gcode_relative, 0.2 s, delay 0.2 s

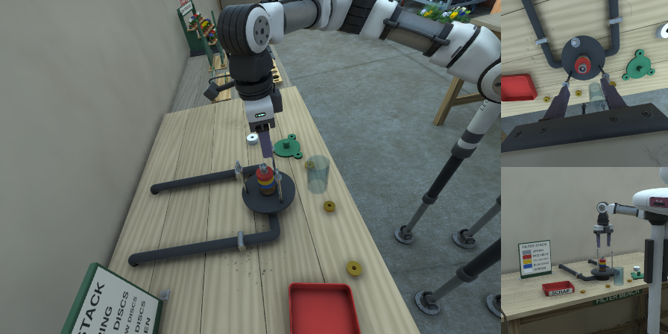R 753 144 216, -1 0 -100, 22 -98 0, 58. Base. Camera 673 526 534, 23 -68 -70, -97 -14 -19

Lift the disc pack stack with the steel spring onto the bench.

G91 G1 X1.8 Y0.2 Z-36.6 A0.0 B0.0 C0.0 S55.5
